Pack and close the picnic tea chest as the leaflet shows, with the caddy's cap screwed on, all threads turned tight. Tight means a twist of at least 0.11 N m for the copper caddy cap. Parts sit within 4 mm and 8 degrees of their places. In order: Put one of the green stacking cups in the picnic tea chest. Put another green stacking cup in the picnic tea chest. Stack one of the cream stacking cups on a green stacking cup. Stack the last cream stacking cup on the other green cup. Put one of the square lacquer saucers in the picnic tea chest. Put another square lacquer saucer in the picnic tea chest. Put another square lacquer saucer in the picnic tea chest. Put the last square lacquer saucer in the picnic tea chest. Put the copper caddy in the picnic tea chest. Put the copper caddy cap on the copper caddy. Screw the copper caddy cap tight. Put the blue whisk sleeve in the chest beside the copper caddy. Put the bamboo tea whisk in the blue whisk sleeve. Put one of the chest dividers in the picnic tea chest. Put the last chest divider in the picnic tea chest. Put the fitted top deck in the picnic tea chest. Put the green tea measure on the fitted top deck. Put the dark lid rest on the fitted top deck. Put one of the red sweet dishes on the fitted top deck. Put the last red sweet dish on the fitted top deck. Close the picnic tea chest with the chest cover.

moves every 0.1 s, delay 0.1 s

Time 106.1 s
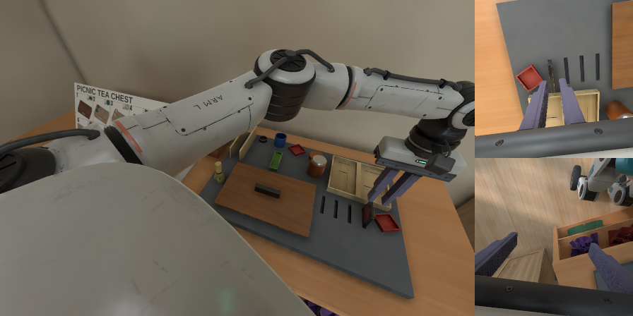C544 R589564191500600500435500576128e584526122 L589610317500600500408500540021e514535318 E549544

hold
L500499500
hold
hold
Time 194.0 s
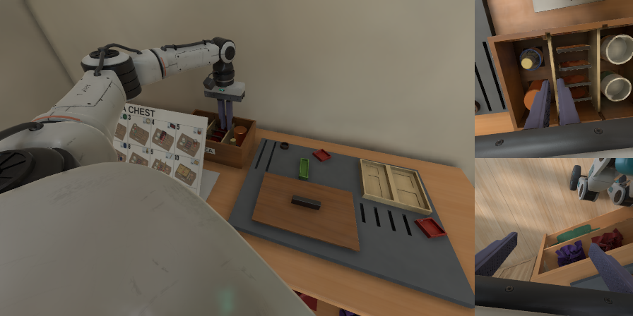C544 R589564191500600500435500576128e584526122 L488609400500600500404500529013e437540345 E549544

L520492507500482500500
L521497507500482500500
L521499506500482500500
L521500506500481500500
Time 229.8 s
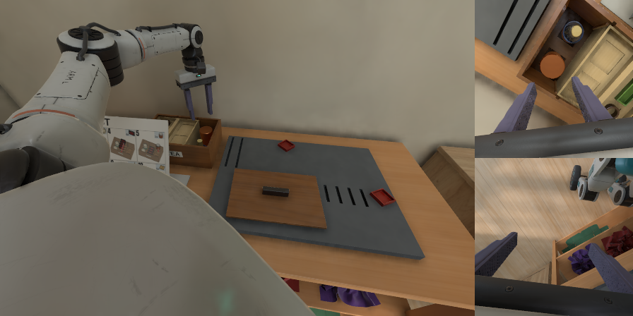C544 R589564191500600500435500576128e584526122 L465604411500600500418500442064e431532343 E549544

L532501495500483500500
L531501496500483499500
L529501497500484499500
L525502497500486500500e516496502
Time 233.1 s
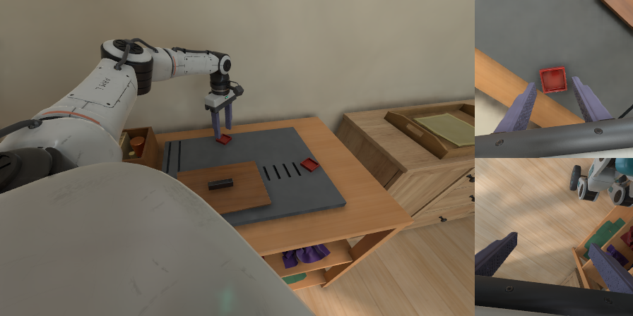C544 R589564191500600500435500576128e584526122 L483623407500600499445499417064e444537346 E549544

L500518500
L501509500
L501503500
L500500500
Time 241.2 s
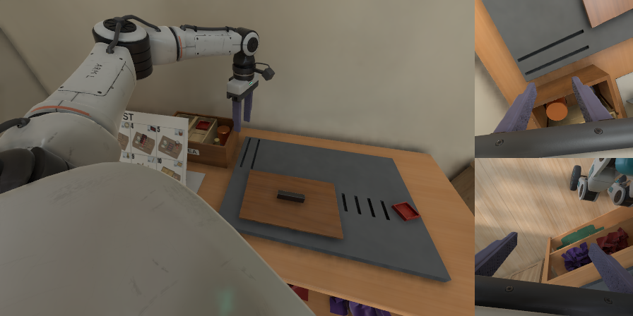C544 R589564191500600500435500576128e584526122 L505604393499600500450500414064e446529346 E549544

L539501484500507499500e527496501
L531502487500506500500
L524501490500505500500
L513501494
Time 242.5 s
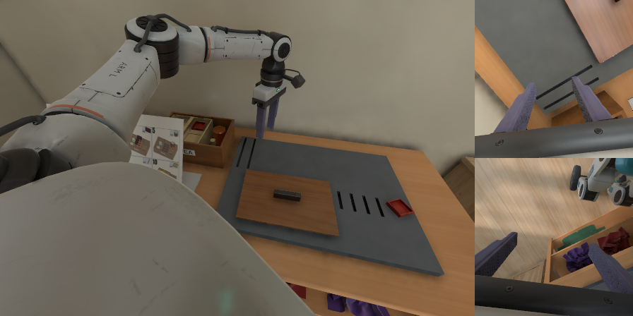C544 R589564191500600500435500576128e584526121 L523605386500600500440500420064e460529346 E549544

R500500499 B500500445
B500500437
R500500499 B500500431
L501500500 B500500427
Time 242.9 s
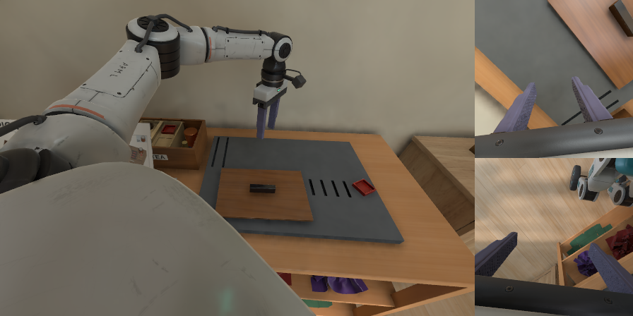C544 R589564190500600500435500576128e584527121 L523605386500600500440500420064e460529346 E549544

B500500424
B500500424
B500500426
B500500430
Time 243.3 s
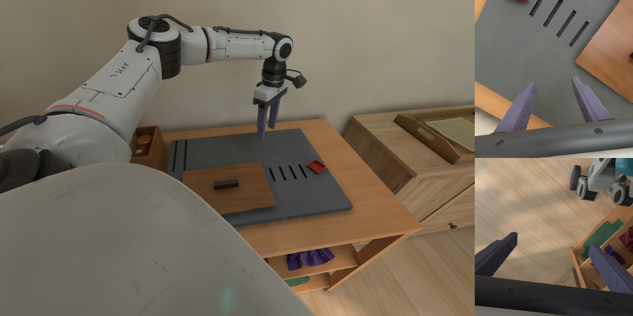C544 R589564190500600500435500576128e584527121 L523605386499600500440500420064e460529346 E549544

B500500436
B500500443
L499500501 B500500452
B500500462
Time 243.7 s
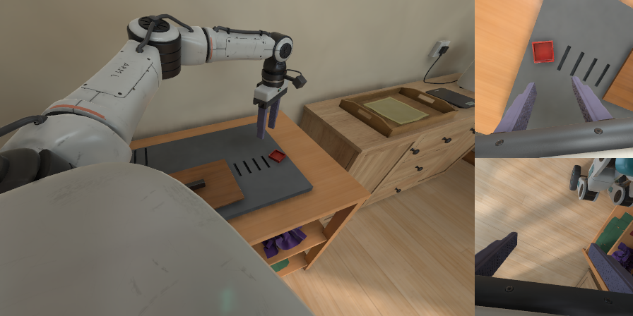C544 R589564190500600501435500576128e584527122 L523605386499600500440500420064e460529346 E549544

R500500501 B500500474
L499500500 B500500486
R500500501 L498500500
hold
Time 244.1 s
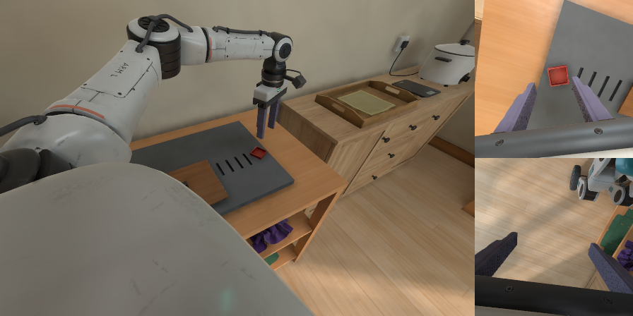C544 R589564190500600500435500576128e584527122 L523605386499600500440500420064e460529346 E549544

hold
hold
L496510500500499500500
L491521500
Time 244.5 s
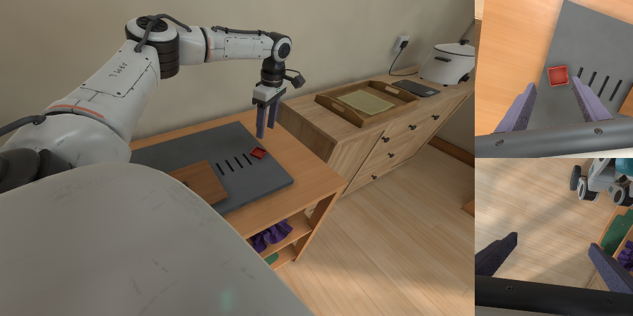C544 R589564191500600500435500576128e584526122 L523605386500600500440500420064e460529346 E549544

L490532500500498500500
L492536500500498499500
L495537500
L498533500
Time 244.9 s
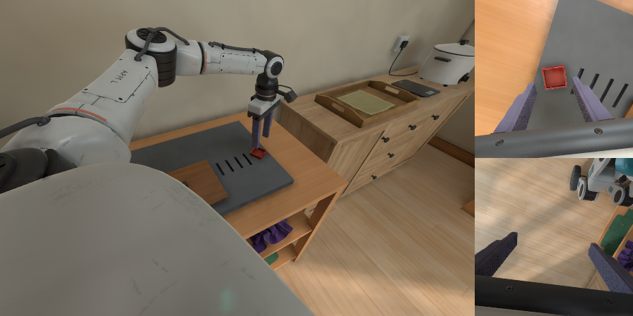C544 R589564191500600500435500576128e584526122 L519617386500600500442500419064e457534347 E549544

L500526500e505507500
L500518500
L500509500
hold
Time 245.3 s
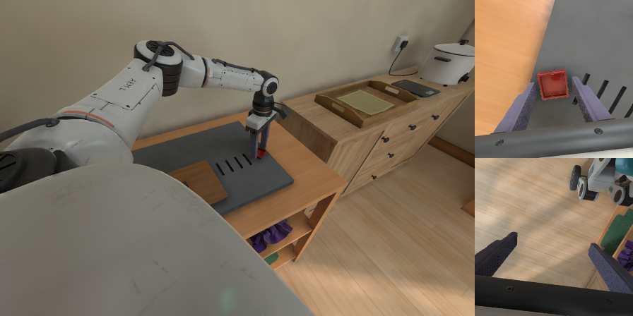C544 R589565191500600500435500576128e584527122 L518629386500600500442500418064e458538347 E549544

hold
L501500500500500500460
L500500500500500500460
L500500500500500500460
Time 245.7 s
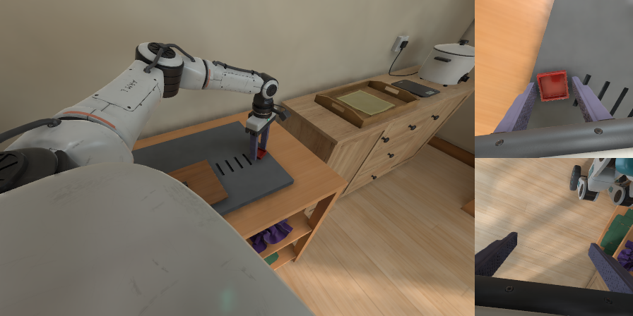C544 R589565191500600500435500576128e584527122 L518630386500600500442500418064e458539347 E549544

hold
L500500500500500500460
L500500500500500500490
L500500500500500500490
L500500500500500500490
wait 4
L496492501500499500500
L489484503500498500500
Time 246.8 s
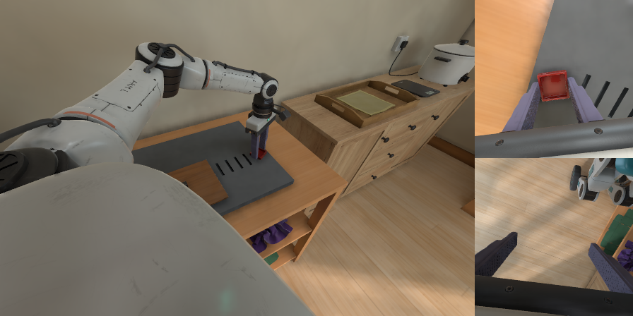C544 R589565191500600500435500576128e584527122 L518630386500600500442500418049e458539347 E549544

L475484505500496500500
L462489507499493500500
L453493509499491500500
L449494510500491501500
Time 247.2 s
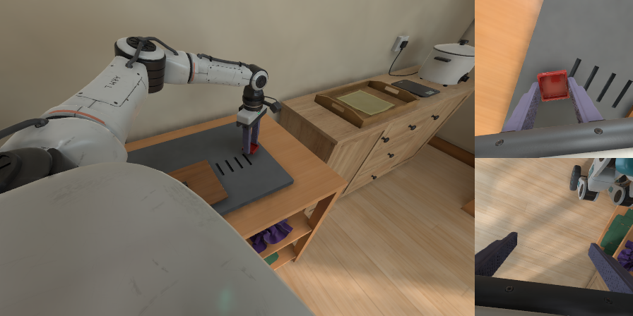C544 R589565191500600500435500576128e584527122 L508624388500600500448500415049e448536347 E549544

L450487509500491501500
L454477508500492500500
L461469507500493500500
L468465506499494501500
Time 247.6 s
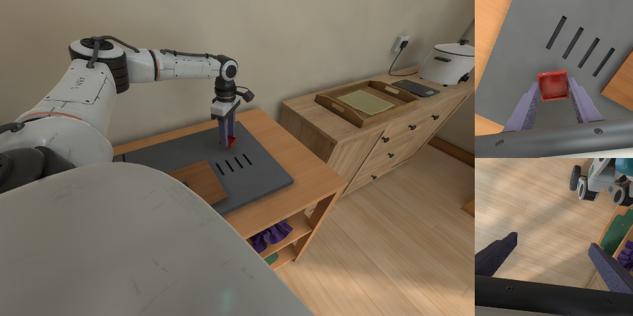C544 R589565191500600500435500576128e584527121 L487618392501600500460501409049e430536343 E549544

L477468505499496501500e487494494
L485475504500497501500e493492496
L492486502e497495498
Le500500500
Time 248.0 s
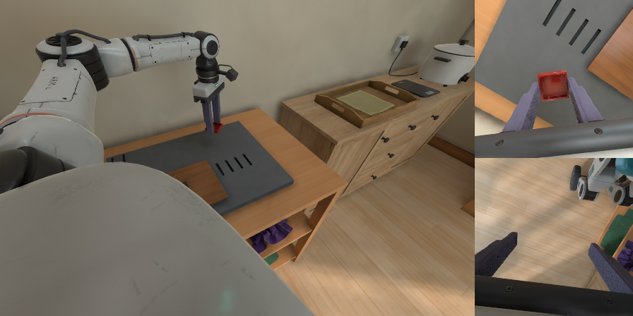C544 R589565191500600500435500576128e584527122 L476604394500600500466500406049e423534340 E549544

hold
hold
B500500501
B500500506
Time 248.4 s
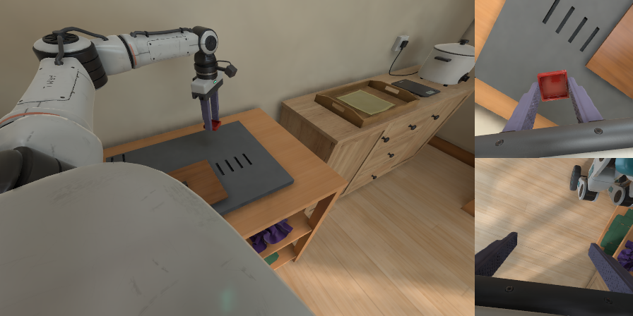C544 R589564191500600500435500576128e584526121 L475603394500600500466500406049e423533340 E549544

B500500515
B500500527
R500500501 L498500500 B500500538
B500500548
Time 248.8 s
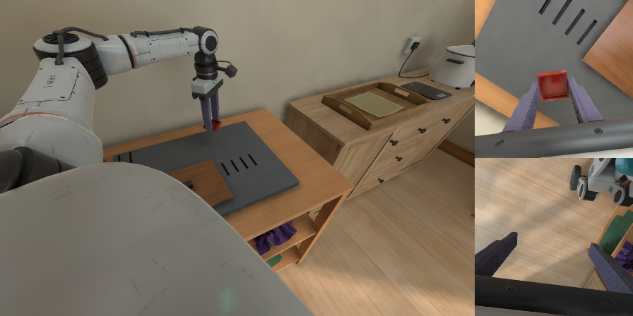C544 R589564191500600500435500576128e584526122 L475603395500600500466500406049e423533340 E549544

L499500500 B500500556
B500500564
R500500501 B500500569
L499500500 B500500573
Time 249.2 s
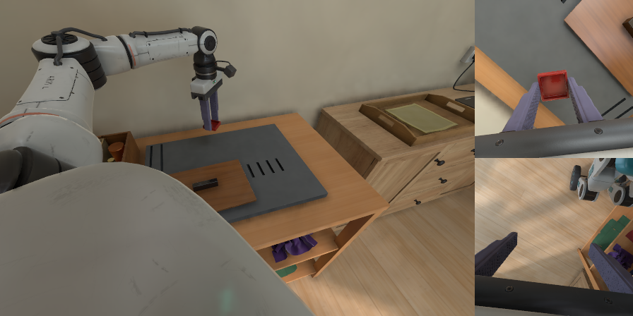C544 R589564191500600500435500576128e584526122 L474603394500600500466500406049e423533340 E549544

B500500576
L500500500500499500500 B500500578
L500500500 B500500577
B500500574
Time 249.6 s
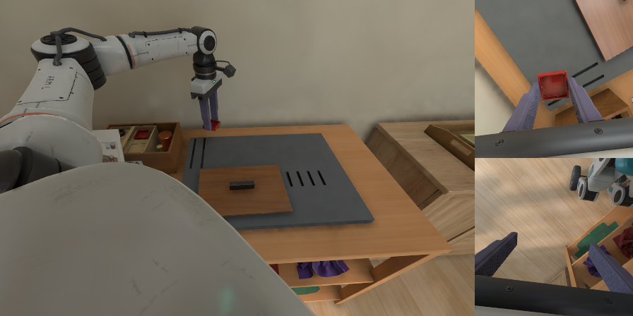C544 R589564191500600500435500576128e584525122 L474603394500600500467500406049e422534340 E549544

B500500570
B500500564
B500500557
L501500499 B500500549
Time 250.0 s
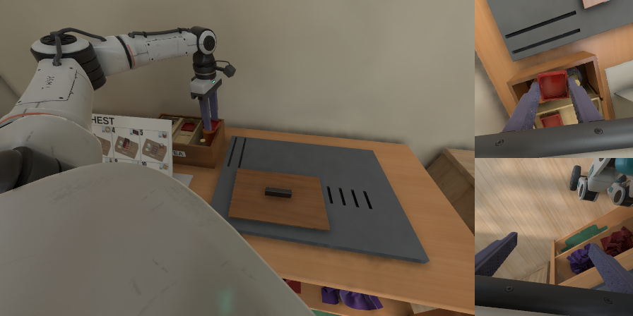C544 R589564191500600500435500576128e584525122 L474603394500600500467500406049e422534340 E549544

R500500499 B500500539
L501500500 B500500529
B500500518
L501500500
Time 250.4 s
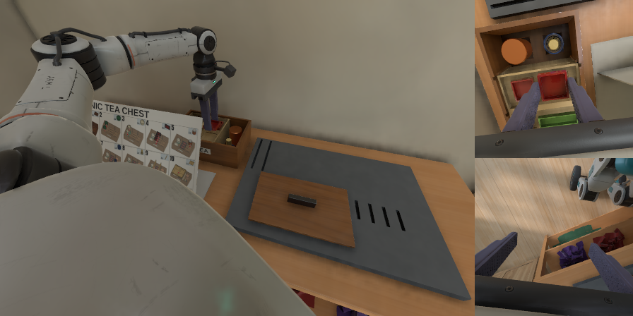C544 R589564191500600500435500576128e584526122 L475603394500600500467500406049e422534340 E549544

R500500499 L502500500500501501500
hold
L500500500500500500500
hold
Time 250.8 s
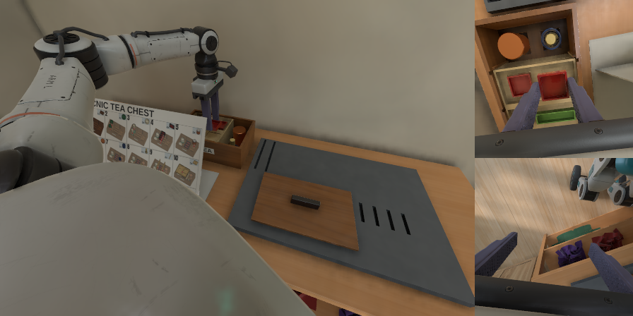C544 R589564191500600500435500576128e584526122 L475603394499600500466500406049e423533341 E549544

hold
hold
L497507500
L495514500
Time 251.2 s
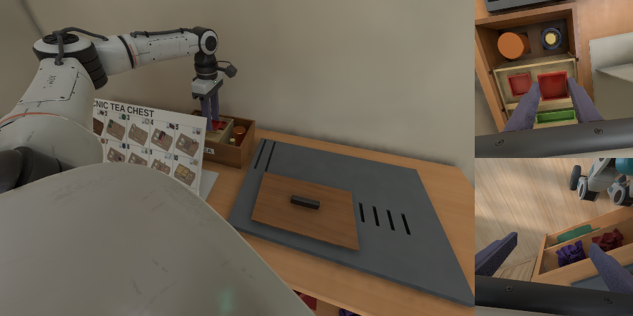C544 R589564191500600500435500576128e584526122 L475603394500600500467500406049e423533340 E549544

L496516500
L499514500
L499512500
L500510500
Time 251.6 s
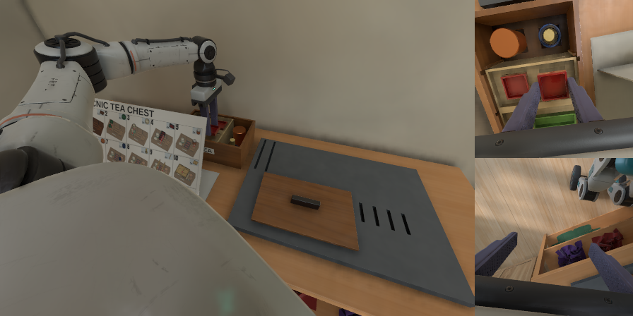C544 R589564191500600500435500576128e584526121 L474609394499600500467500406049e422535340 E549544

L500509500
L500508500
L500507500
L500507500
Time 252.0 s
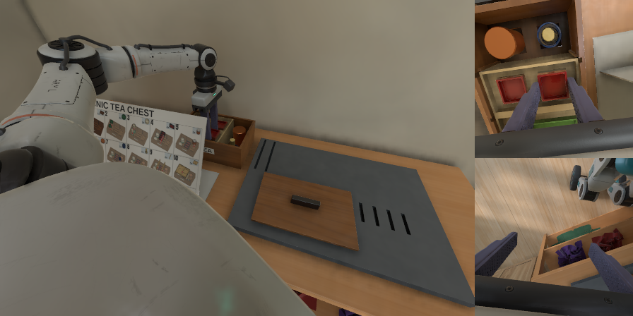C544 R589564191500600500435500576128e584526121 L473614394500600500467500406049e423536340 E549544

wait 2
L500500500
hold
L500500500500500500510
L500500500500500501506
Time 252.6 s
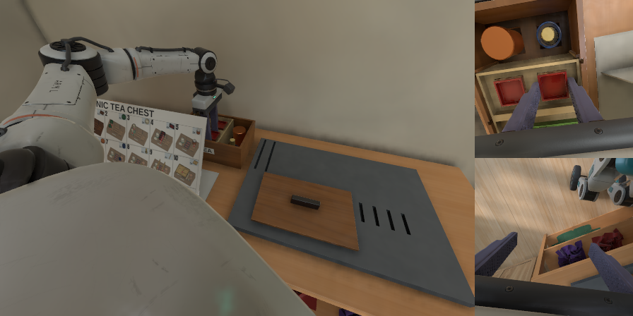C544 R589564191500600500435500576128e584526122 L473615394500600500467500406049e423536340 E549544

hold
L500500500500500500500
hold
hold
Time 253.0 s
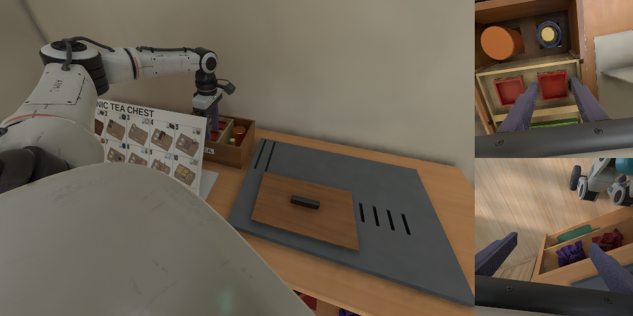C544 R589564191500600500435500576128e584526121 L473615394499600500467500406055e423536341 E549544

hold
hold
L500489500
L501478499500501500475
L506478494500507500500
